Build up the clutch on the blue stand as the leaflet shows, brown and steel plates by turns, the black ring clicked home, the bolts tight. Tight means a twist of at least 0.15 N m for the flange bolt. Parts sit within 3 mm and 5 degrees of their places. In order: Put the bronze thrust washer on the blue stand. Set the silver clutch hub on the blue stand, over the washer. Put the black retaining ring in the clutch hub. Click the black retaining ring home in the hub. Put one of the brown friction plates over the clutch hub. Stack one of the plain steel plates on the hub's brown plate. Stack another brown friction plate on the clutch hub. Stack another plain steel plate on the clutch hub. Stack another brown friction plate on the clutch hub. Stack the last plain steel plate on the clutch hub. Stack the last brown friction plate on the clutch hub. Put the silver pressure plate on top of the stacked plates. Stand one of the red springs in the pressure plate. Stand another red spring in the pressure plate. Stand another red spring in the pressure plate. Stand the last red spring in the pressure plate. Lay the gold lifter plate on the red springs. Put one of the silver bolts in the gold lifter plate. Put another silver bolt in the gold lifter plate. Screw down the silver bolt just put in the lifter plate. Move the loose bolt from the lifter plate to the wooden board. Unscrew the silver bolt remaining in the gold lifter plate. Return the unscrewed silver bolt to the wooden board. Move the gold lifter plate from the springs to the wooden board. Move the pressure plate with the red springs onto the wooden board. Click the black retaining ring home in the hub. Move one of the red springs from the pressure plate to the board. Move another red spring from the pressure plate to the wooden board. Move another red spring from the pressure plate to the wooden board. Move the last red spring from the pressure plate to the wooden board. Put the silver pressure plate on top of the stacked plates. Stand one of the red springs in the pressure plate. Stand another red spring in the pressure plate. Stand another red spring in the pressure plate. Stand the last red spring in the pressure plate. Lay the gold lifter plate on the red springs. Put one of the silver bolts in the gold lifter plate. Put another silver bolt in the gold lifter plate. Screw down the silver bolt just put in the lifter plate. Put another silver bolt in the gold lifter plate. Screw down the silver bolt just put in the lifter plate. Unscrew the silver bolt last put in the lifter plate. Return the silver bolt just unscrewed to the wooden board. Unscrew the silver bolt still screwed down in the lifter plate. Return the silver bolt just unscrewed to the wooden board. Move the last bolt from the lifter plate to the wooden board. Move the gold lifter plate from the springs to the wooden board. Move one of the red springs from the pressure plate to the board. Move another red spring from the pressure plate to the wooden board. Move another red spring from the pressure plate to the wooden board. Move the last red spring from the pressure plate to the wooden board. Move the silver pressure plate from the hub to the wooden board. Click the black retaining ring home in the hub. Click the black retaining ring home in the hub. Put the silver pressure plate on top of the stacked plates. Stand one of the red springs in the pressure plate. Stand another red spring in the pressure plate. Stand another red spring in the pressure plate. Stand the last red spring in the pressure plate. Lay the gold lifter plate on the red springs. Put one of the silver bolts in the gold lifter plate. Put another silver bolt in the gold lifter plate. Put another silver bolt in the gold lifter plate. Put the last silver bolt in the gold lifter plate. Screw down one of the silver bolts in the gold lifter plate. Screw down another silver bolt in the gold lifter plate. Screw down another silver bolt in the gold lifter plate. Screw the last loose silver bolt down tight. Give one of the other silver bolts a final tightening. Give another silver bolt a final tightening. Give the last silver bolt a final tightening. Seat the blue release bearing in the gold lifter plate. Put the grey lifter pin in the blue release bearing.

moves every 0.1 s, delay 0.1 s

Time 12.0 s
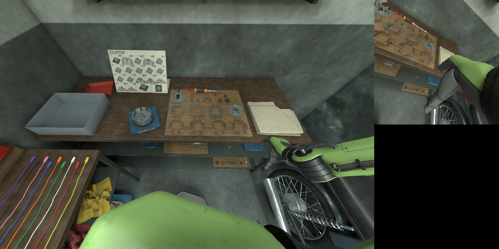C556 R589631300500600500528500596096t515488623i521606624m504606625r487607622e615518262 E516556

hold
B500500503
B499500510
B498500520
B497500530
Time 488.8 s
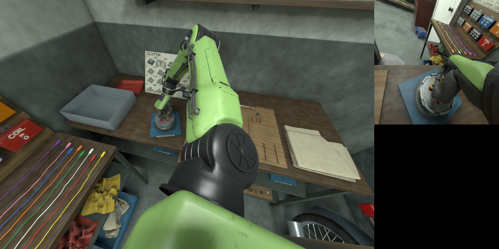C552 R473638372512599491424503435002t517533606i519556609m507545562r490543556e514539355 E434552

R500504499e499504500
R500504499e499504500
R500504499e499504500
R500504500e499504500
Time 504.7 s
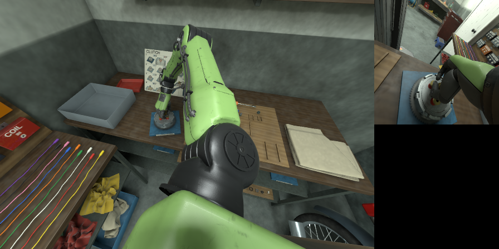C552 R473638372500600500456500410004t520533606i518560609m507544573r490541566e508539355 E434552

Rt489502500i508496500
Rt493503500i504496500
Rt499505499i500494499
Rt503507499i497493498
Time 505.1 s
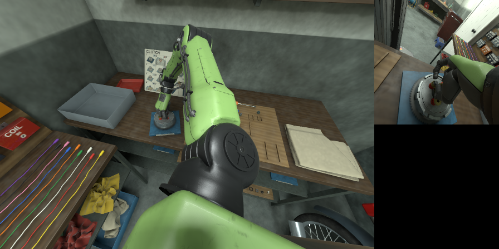C552 R473638372500600500456500410001t510534607i527557609m507544573r490541566e508539355 E434552

Rt505508498i496492497
Rt505504499i497495498
Ri496496497
Rt505504498
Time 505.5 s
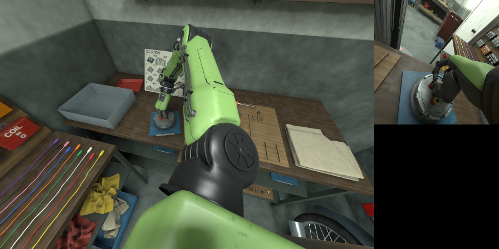C552 R473637372500600500456500410000t511537607i526553609m507544573r490541566e509539355 E434552

Rt506504497i496496496
Ri496495497
Rt505505497
Rt505505497i497495497
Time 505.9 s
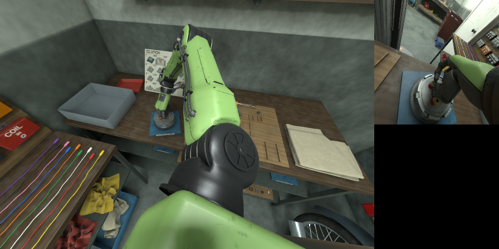C552 R473637372500600500456500410000t515536607i522554609m507544573r490541566e509539355 E434552

hold
Rt504506497
Rt502499499i500502500
Rt502497499i499505500
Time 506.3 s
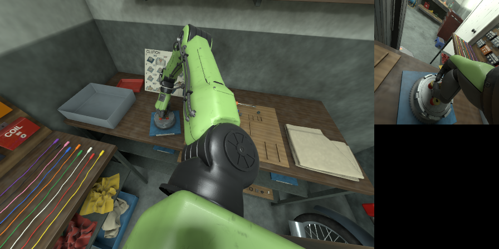C552 R472637372500600500456500410000t518535607i519555609m507544573r490541566e509539355 E434552

Rt501497499
Rt497498500i503504500
Rt492500500i507500500
Rt489501501i510497500
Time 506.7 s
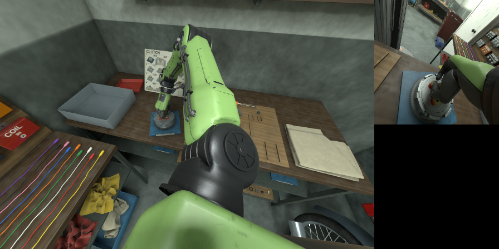C552 R473638372500600500456500410004t520533606i519559609m507544573r490541566e508539355 E434552

Rt491502500i506496500
Rt497504500i502495499
Rt502506499i497493498
Rt505508498i495492497
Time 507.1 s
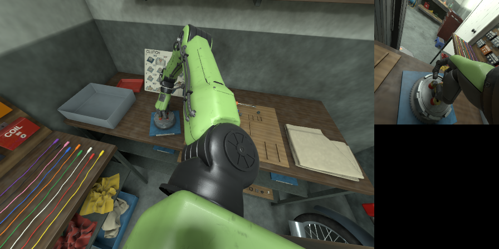C552 R473638372500600500456500410000t509535607i528556608m507544573r490541566e509539355 E434552

Rt505505499
R500500500t505504499
Rt506504498i497495497
Ri496496497
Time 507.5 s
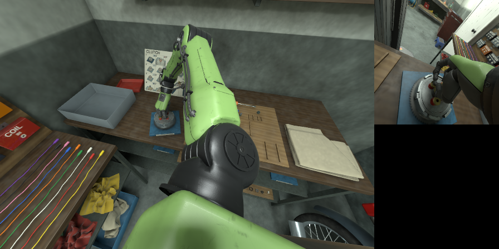C552 R472637372500600500456500410000t511537607i525553609m507544573r490541566e508539355 E434552

Rt506504497
Rt506505497i496495497
Rt505505497i497495497
Rt505505497
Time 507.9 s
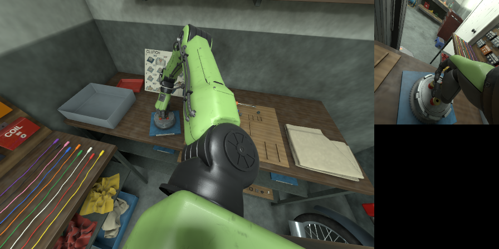C552 R472637372500600500456500410000t516536607i522555609m507544573r490541566e508539355 E434552

hold
Rt502499499i499501499
Rt502498499i499504500
Rt502497499i499505500
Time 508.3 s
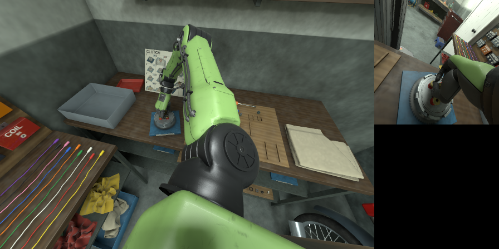C552 R473638372500600500456500410000t519535607i519555609m507544573r490541566e509539355 E434552

Rt498497500i501504500
Rt494499500i506501500
Rt490501501i509498500
Rt490502500i508497500
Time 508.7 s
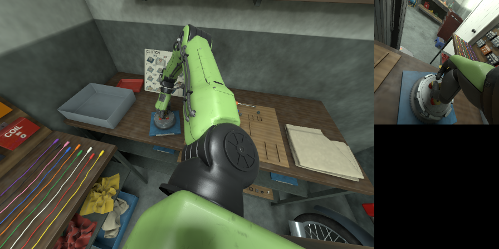C552 R473638372500600500456500410005t518532606i520560609m507544573r490541566e509539355 E434552

Rt494503500i503496499
Rt500505499i499494499
Rt504508498i496492497
Rt505507498i496493498
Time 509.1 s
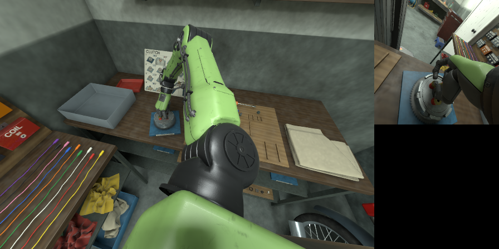C552 R473638372500600500456500410000t510534607i527555608m507544573r490541566e508539355 E434552

hold
Rt504504498i496496498
Rt504504497
Rt505504497i496496497
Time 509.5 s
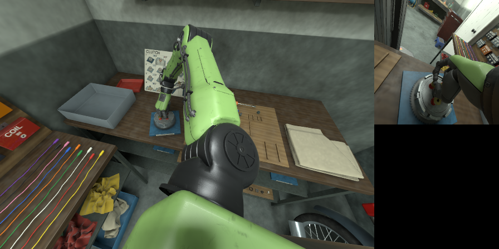C552 R473637372500600500456500410000t513537607i525553609m507544573r490541566e508539355 E434552

Rt505505497i497496497
Rt505505497i497495497
Rt504506497
hold
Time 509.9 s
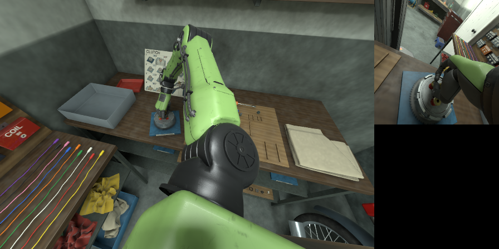C552 R473638372500600500456500410000t517535607i521555609m507544573r490541566e509539355 E434552

Rt501500499i498501499
Rt501499499i498503499
Rt502497499i499505499
Rt500497500
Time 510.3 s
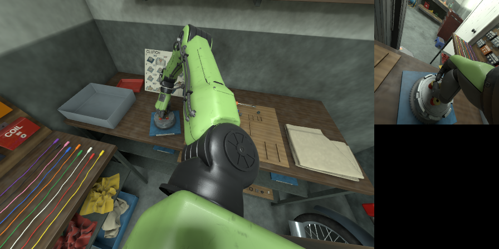C552 R473638372500600500456500410000t519535606i519556608m507544573r490541566e509539355 E434552

Rt496498500i504502500
Rt491500500i508499500
Rt489502500i509497500
Ri505496500
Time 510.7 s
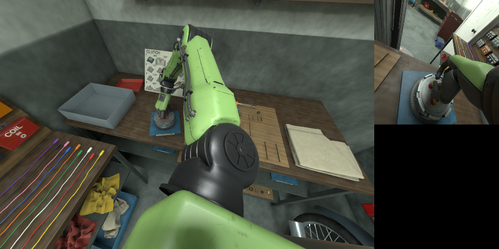C552 R473638372500600500456500410004t516532606i522559608m507544573r490541566e509539355 E434552

Rt498504500i500495500
Rt504507499i497493498
Rt506508498i496492497
Rt505505499i496495498
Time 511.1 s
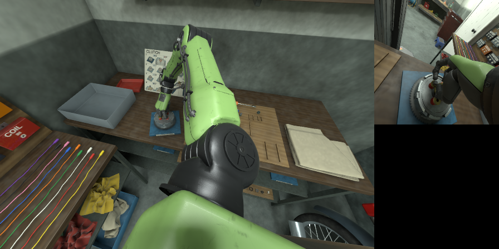C552 R473638372500600500456500410000t510537606i526554608m507544573r490541566e509539355 E434552

Rt505504499
Rt506504498
hold
Rt506505497i497495497
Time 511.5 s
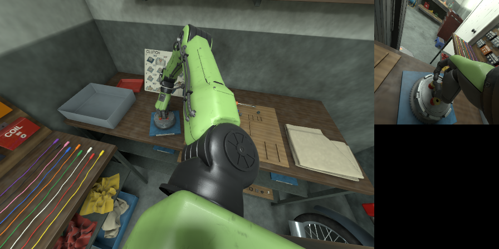C552 R472637372500600500456500410000t513536608i524554609m507544573r490541566e508539355 E434552

Ri496495497
Rt505505497
hold
Rt504506497
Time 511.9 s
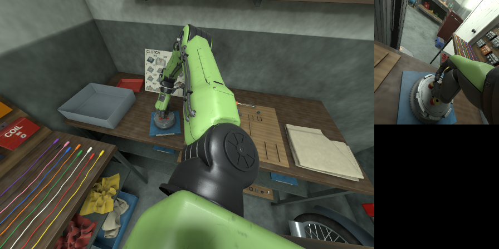C552 R472637372500600500456500410000t517536607i520555609m507544573r490541566e508539355 E434552

Rt502498499i498502499
Rt502497499i498505500
Ri499505499
Rt497498500i502504500
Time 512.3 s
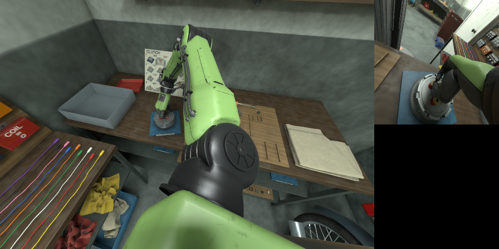C552 R473638372500600500456500410001t520534607i518556608m507544573r490541566e509539355 E434552

Rt493500500i507500500
Rt490501500i509497500
Rt491502500
Rt496503500i502495499
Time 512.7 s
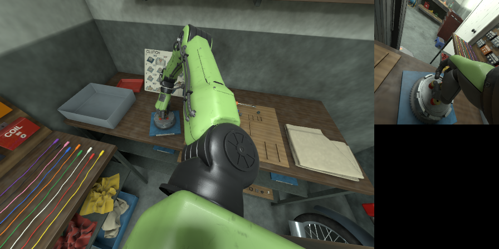C552 R473638372500600500456500410003t513533606i525559609m507544573r490541566e509539355 E434552

Rt501506499i498494498
Rt505507499i496492498
Rt506505499i496494498
hold
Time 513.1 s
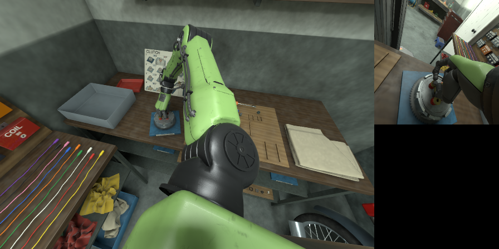C552 R473638372500600500456500410000t510537606i526553608m507544573r490541566e509539355 E434552

hold
Rt505504497i496495497
Rt506504497
Rt506505497i496495497
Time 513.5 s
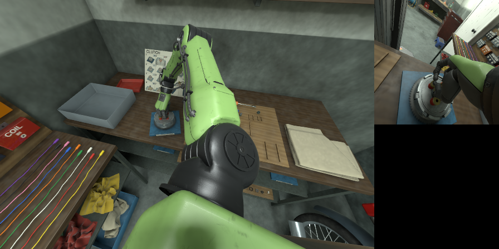C552 R472637372500600500456500410000t513536607i525554609m507544573r490541566e508539355 E434552

Rt505505497i497495497
Rt505505497
Rt504506497
Rt502499499i499501499
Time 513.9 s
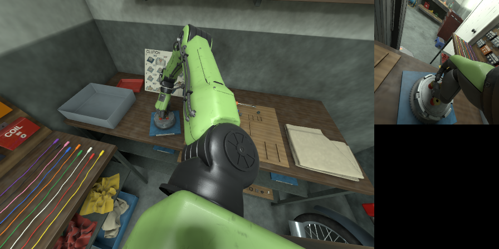C552 R472638372500600500456500410000t518535607i520555609m507544573r490541566e508539355 E434552

Rt502498499i499504500
Rt502497499i499505500
Rt499497500i500504500
Rt494499500i504502500
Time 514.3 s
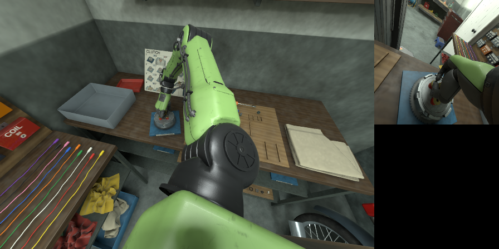C552 R473638372500600500456500410002t520534606i518558609m507544573r490541566e509539355 E434552

Rt490501501i508499500
Rt490502500i509497500
Rt494503500i505496500
Rt499505499i500494499
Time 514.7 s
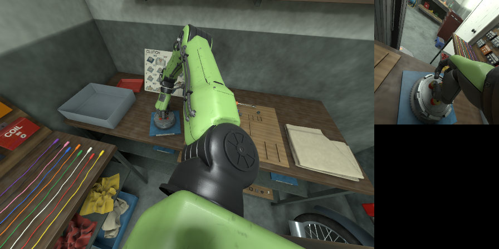C552 R473638372500600500456500410003t511533607i526559609m507544573r490541566e509539355 E434552

Rt503507498i496492497
Rt504508498i495492497
R499500499t505505499i497495498
hold
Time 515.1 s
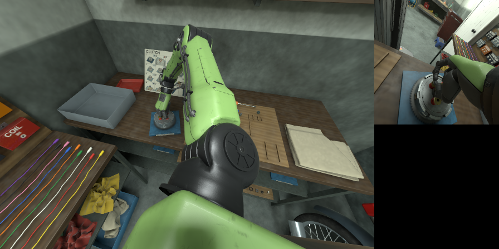C552 R473638372500600500456500410000t511537607i526553608m507544573r490541566e509539355 E434552

Ri497496497
Rt505504497i496496497
Rt505504497
Rt505505497i496495497
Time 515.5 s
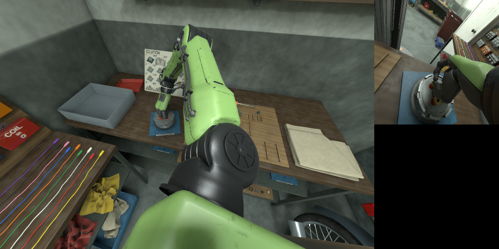C552 R473638372500600500456500410000t514536608i524554609m507544573r490541566e508539355 E434552

Rt505505497i497495497
hold
Rt503506497
Rt501499499i499502499
